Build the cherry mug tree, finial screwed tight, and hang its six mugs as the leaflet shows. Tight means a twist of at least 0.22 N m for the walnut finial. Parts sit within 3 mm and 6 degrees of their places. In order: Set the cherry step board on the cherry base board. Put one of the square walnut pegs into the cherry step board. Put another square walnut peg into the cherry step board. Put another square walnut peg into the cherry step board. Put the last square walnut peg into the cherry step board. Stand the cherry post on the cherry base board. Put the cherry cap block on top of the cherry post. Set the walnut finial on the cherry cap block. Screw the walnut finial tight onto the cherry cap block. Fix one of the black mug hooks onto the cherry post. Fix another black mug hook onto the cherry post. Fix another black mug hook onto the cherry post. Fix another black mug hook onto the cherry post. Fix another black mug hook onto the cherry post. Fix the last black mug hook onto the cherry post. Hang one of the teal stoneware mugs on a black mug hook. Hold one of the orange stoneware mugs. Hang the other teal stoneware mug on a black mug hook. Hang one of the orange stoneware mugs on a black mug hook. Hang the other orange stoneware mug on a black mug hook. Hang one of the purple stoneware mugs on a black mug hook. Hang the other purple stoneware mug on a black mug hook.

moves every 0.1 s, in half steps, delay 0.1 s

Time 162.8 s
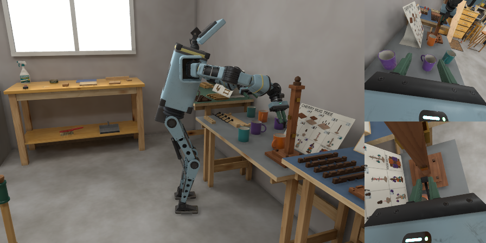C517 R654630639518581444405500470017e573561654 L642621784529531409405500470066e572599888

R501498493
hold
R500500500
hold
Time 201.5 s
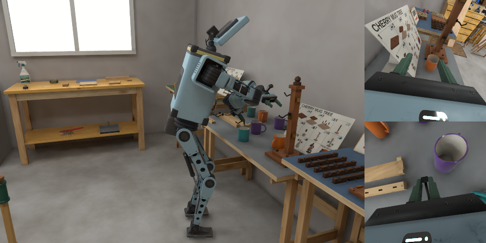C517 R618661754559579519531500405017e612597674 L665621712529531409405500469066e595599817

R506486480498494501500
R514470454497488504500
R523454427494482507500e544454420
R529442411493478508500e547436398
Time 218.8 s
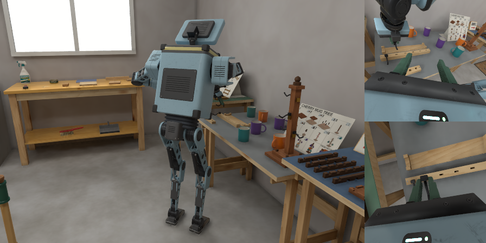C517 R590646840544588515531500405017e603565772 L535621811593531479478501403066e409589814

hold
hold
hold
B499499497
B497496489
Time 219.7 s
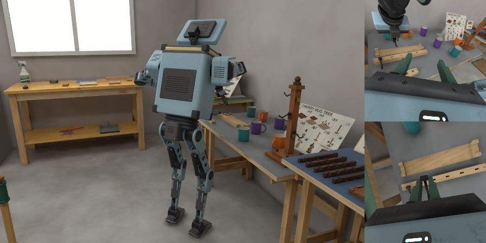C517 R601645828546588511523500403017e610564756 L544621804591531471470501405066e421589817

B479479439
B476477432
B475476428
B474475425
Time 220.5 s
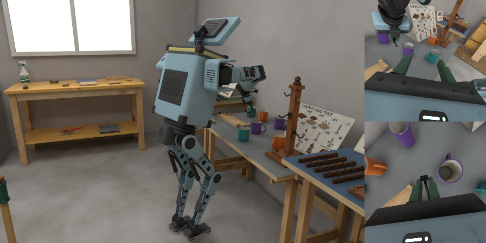C517 R643645750546588491480500402017e621564680 L581621752570531436433501426066e476589816

B478479436
B481481443
B484483451
B487486460
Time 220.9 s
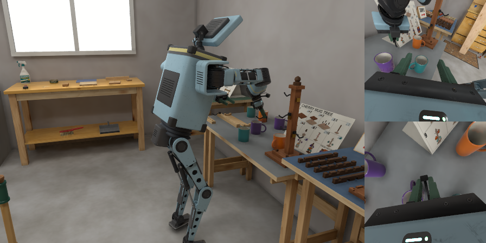C517 R650644712543588483462500407017e616564649 L590621725557531424420501440066e497589808

B490490471
B494494483
hold
hold
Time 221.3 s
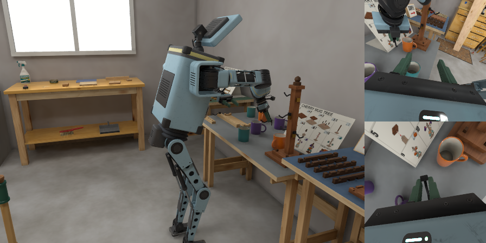C517 R651644696542588479455500411017e613564638 L591621714551531420416501446066e504589805

hold
hold
hold
R490486478498488505500
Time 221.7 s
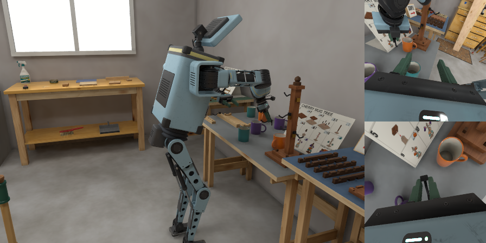C517 R651645697542588479455500411017e613564639 L592621715551531420416501446066e504589805

R480472457496474511500
R472454431497460517500
R463444411495450522500
R458438402496444524500e513436363
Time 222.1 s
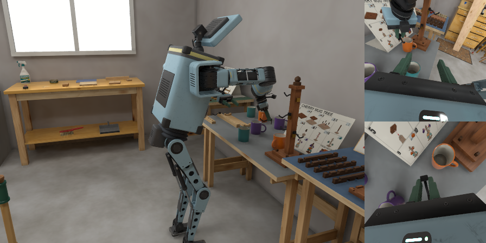C517 R646637685538592486477495403017e618554618 L592621715551531420416501446066e504589805

R455438400497442521500e499440361
R458436401498440519500e484450359
R460436402500440518500e471462359
R461436399501440517500e457472357
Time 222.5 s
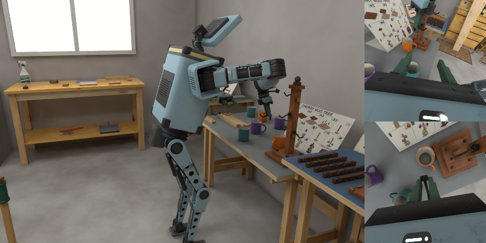C517 R637624664527596499523492403017e615543588 L592621714551531420416501446066e504589805

R463438398502440514500e443480361
R470434399505438511500
R477434400506438508500
R489434401508438507500
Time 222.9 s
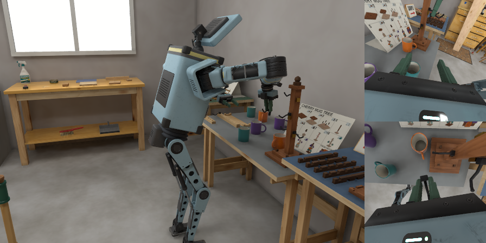C517 R630609641516598512564499423017e601542558 L592621714551531420416501446066e504589805

R502432402509438505500
R524434409511440504500
R546436419512442501500
R569442430515440499500
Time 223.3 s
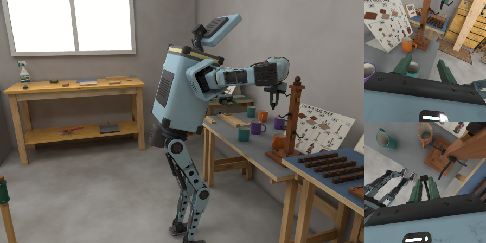C517 R632595621504597524591506460017e587546542 L591621714551531420416501446066e504589805

R585448440516440497500
R592454452517444494500e527486525
R595460462517448494500e542478542
R587466474516454492500
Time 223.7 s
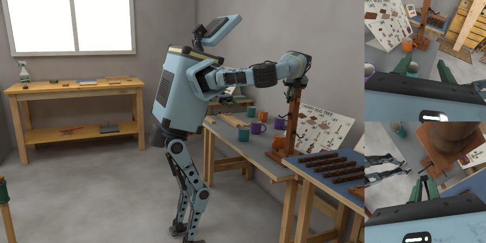C517 R651584609493593536600506503017e592544548 L592621714551531420416501446066e504589805

R575470487516460492500
R549480506510472493500
R515492528505486496500
R497496530
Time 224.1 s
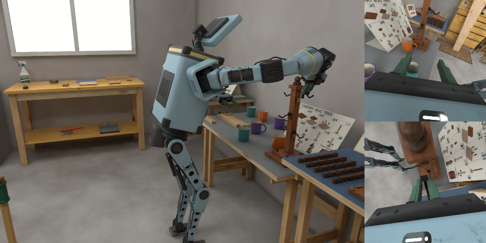C517 R664578608487590542596501529017e600542557 L592621714551531420416501446066e504589805

R496498515
hold
hold
hold
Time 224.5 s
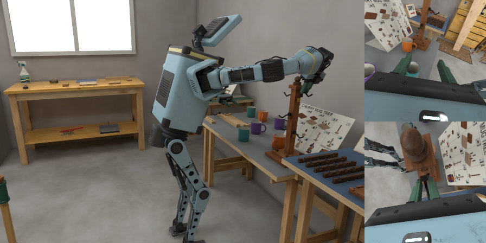C517 R663578611487589543596500530017e600542557 L592621714551531420416501446066e504589805

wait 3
R500500500500498500500
hold
R501500502
hold
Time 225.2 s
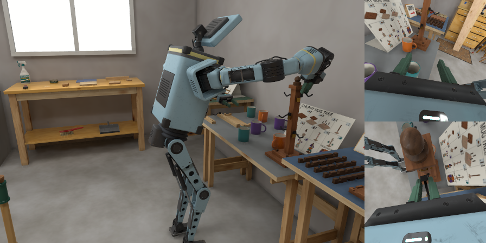C517 R663578611486589543595500530017e600542557 L592621714551531420416501446066e504589805

hold
R498500501
R496500511
R493500523
R492500530
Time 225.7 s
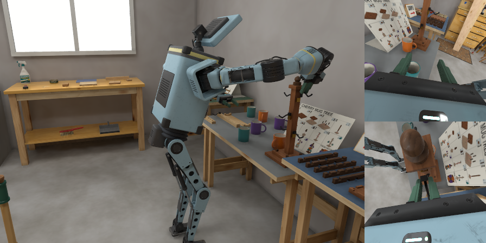C517 R663578613486589543595500530017e601542557 L592621714551531420416501446066e504589805

R493500528
R496500515
hold
hold
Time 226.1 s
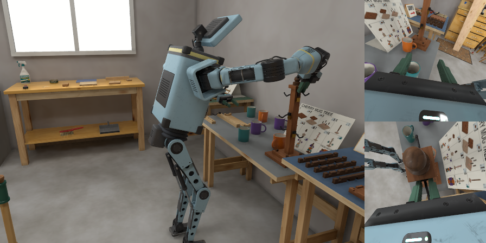C517 R662578617487590542595500530017e601542558 L592621714551531420416501446066e504589805

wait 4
R498500501
hold
R498508501
R499516498e496500495
R501522497
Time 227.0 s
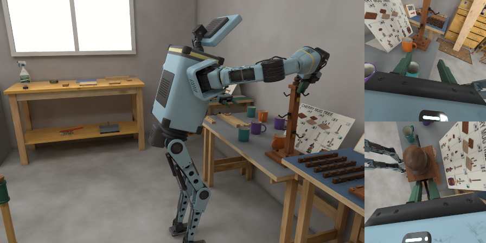C517 R661580617486590542595500530017e601543558 L592621714551531420416501446066e504589805

R501522497
R501526497
R501524497
hold
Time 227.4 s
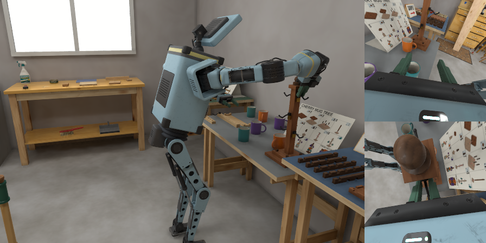C517 R662585616487590543595500530017e601544557 L592621714551531420416501446066e504589805

R500504500
R500502500
hold
hold
R500502500500500500515
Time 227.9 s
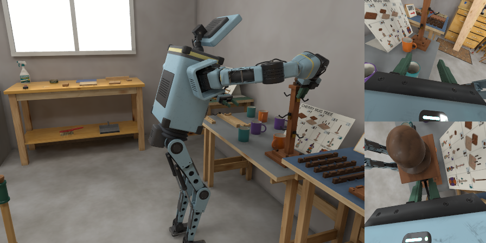C517 R662586616487589543595500530017e601545557 L592621714551531420416501446066e504589805

hold
hold
hold
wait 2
R502490495 L499508525502494504468
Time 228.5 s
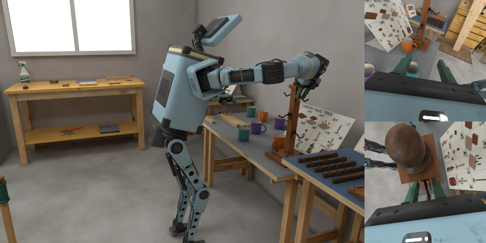C517 R662586616487589543595500530032e601545557 L592621714551531420416501446066e504589805

R504478489 L498516556504486509500
R504464485 L494524587505476515500
R503458479 L494532609506470517500
R489472472 L493536621507470519500
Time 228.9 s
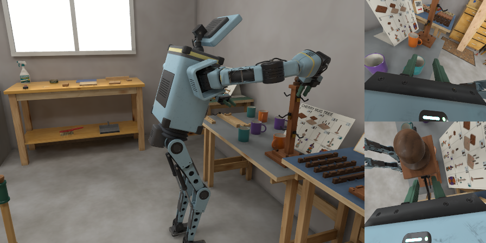C517 R662581614487589543595500530032e600543557 L591625729559538428424496435034e494582808

R470492461 L493536621508470521500
R452500441e452506445 L492534619508468521500
R437500423 L490534620507468519500
R430500418 L489536622507468519500
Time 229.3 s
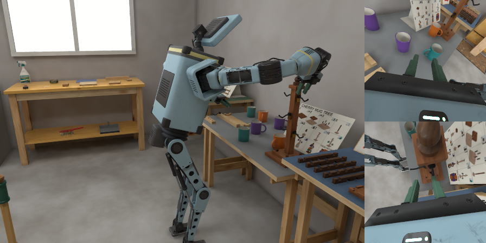C517 R655578603487589543595500530032e590545546 L589633755567551446443489419034e485573809

R431502420 L489536622508468521500
R432500421 L491534621508468521500
R433500423 L489536622509468520500
R445500435 L487536623509470520500
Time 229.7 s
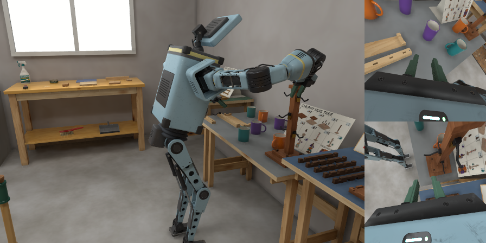C517 R639578585487589543595499530032e575552534 L587640782569563465466487407034e482568809

R461500454 L487534623507470519500
R480500476 L487536623507468519500
L486536621508468521500
L487534623508468521500
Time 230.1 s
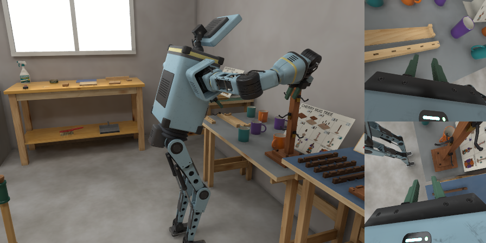C517 R632578577487589543595500530032e569555531 L584648809565575485490489401034e483569809

L486534621508468521500e526514503
L486534620509468520500
L487532619509470520500
L489534609507472519500
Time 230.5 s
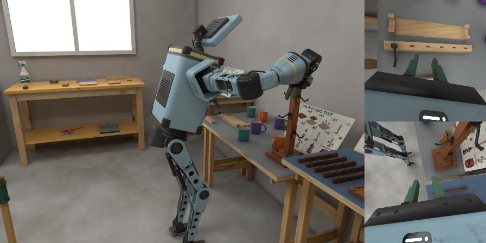C517 R632578577486589543595500530032e570555531 L581655836554584504516495401034e489573810

L495538588505476515500
L509542556504486509500
L518542525504494503500
L514528507
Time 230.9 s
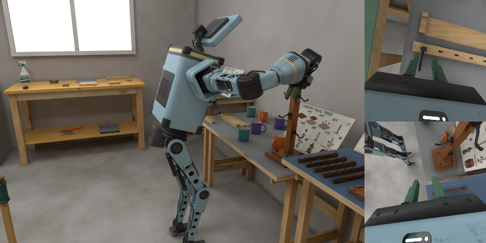C517 R632578577486589543595500530032e570555531 L581664853545588514530499405034e499581808

hold
hold
hold
hold
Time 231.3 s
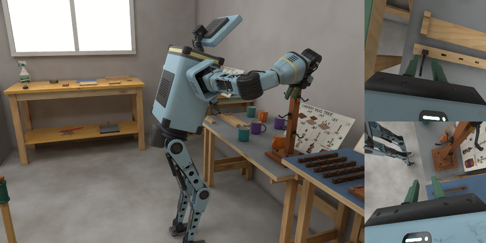C517 R632578577486589543595500530032e570555531 L582666853545588514531500405034e500582808

hold
hold
L511518504
L519534509502500499500
L519532507
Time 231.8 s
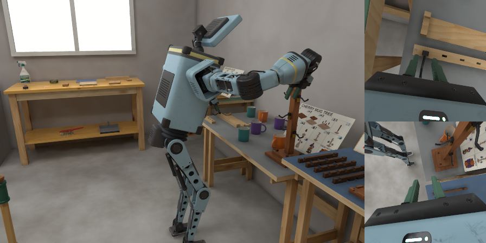C517 R632578577486589543595500530032e570555531 L584670854545588515530500405034e504586807

L511518506
L504508503
hold
hold
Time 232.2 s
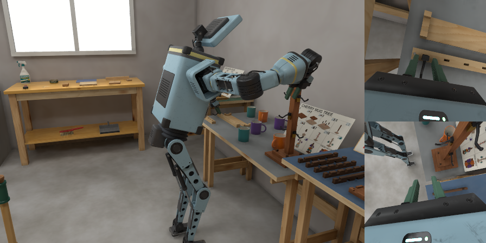C517 R632578577486589543595500530032e570555531 L586672855545588515531501405034e506588806

L500500500500500500466
hold
hold
hold
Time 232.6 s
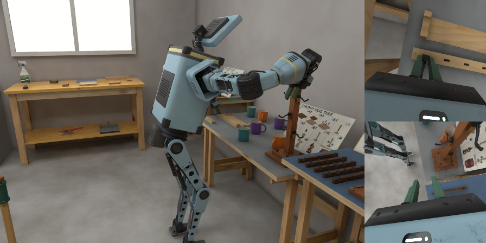C517 R632578577486589543595500530032e570555531 L586672855545588515531501405017e506588806

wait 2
L500486500
L500468500
L500446500
L500436496500502500500
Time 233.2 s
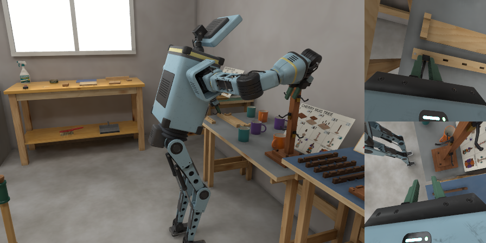C517 R632578577486589543595500530032e570555531 L586668855545588515531501405017e504584807

L503448479500514500500
L509464454500530500500e484474508
L514464427500546500500
L514456407500560500500
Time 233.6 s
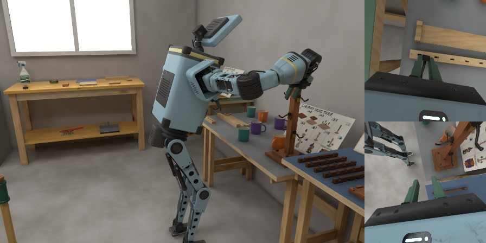C517 R632578577486589543595500530032e570555531 L587657847547588509515501401017e498577809

L514454398499566503500
L515452396499566503500
L515452396498566501500
L513452397498568501500
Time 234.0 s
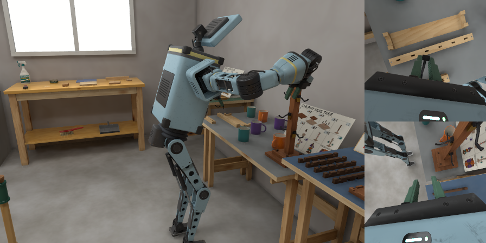C517 R632578577486589543595500530032e570555531 L590647825544589486467502405017e496574810

L515450396498564501500
L514450394498556501500e521492501
L515448391498542501500
L514446394500528500500
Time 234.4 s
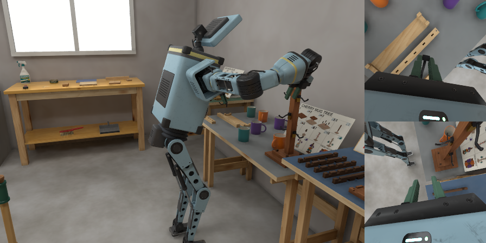C517 R632578577486589543595500530032e570555531 L593636802533589469430501429017e500573810

L513456414500514500500
L509468440
L505484469
L502496490
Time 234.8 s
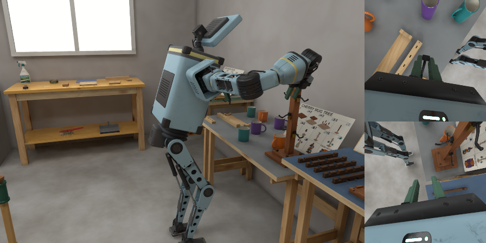C517 R632578577486589543595500530032e570555531 L595627786530589466424501436017e502573810

hold
L500500500
B499500499
B492500489
B480499472
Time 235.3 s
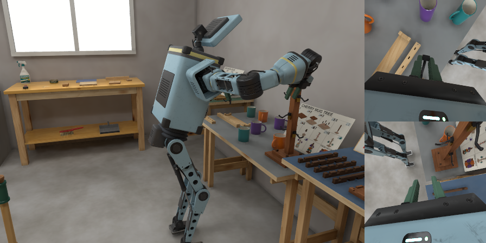C517 R632578576486589543595500530032e567555530 L596628785530589465423501436017e503573809

B470499458
B468498457
B475498467
B489499484
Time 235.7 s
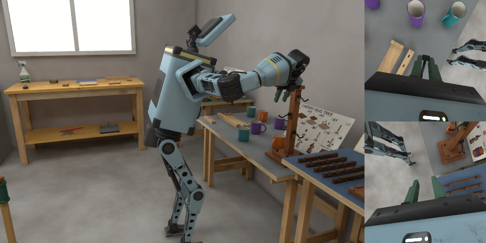C517 R608578558492589544598500519032e539555520 L596627769526589462416501445017e508573805

B499501487
B502501474
B502500456
B500499444
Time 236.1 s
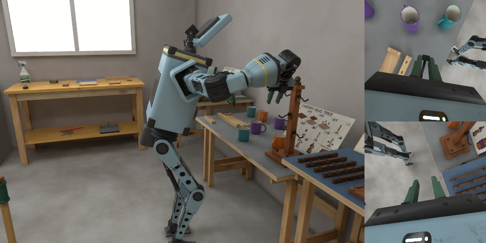C517 R601578551494589544599500512032e527555517 L604628763523589460413500451017e520573804

B500499441
B500499445
B500499457
B500500474
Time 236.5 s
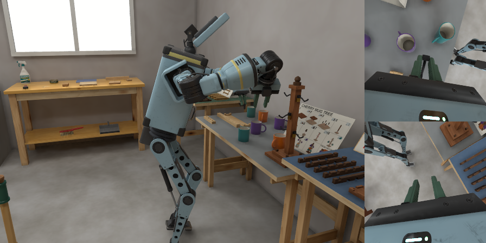C517 R580578534502589545600500495032e503555513 L619627742516589457406501467017e543573797

B501501489
B508506488
B520513474
B532520457
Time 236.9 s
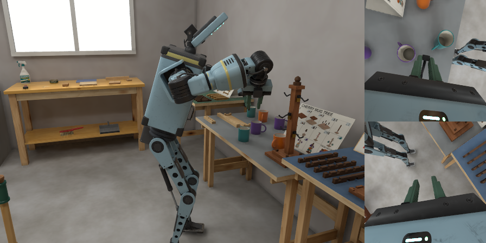C517 R574578531505589545599500489032e499555515 L625627736514589457404502472017e554573797

B542524445
B548527438
B549529435
B547528436
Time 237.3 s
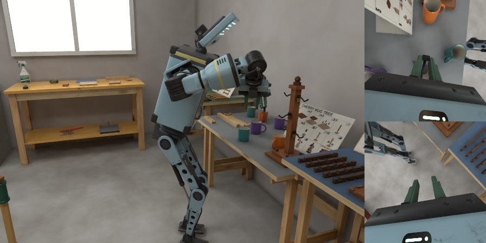C517 R572578528512589543596500472032e494555526 L657627722506589455401501489017e599573793

B543525441
B536521451
B526516465
B515509481
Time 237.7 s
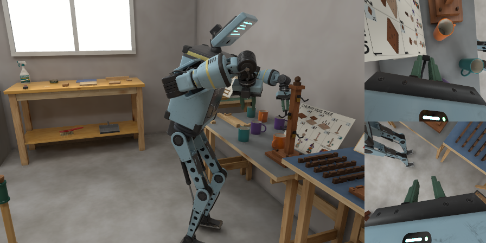C517 R569578525519589540590500457032e491555535 L685628702498589454400500506017e636573783

hold
hold
hold
hold
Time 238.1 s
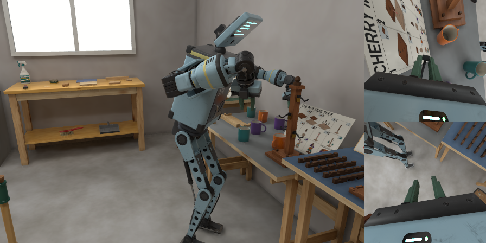C517 R567578525520589540589500455032e491555536 L687627700498589454400501507017e638573782

hold
hold
hold
hold
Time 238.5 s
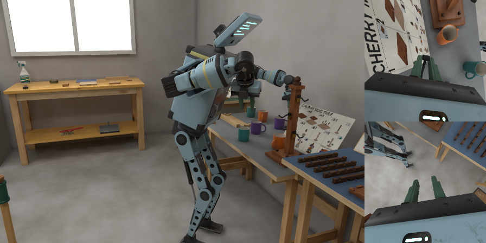C517 R568578525520589540589500455032e491555536 L687627700497589454400501507017e638573782

L496492478500510500500
L493484452500524500500
L491474425500536500500
L488466404500546500500
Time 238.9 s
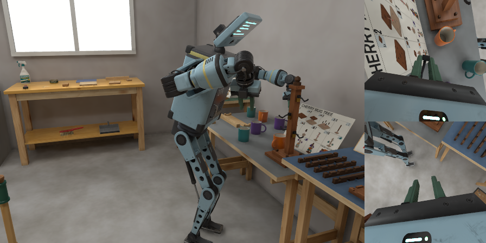C517 R568578525520589540589500455032e491555536 L686625693492589455402501519017e643575775

L486464396502550499500
L486464396502552499500
L486464396500552500500e547492385
L486464396500550500500
